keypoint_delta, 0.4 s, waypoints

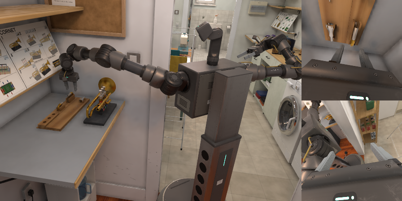R 666 398 1617, -86 49 -11, -3 18 98, 110. L -490 604 1405, -2 96 27, -98 -7 17, 47. Base. Camera 699, 2 43 90, 100 -5 0

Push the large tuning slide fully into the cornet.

R500500500 L501524501507501497491500500 B500500500
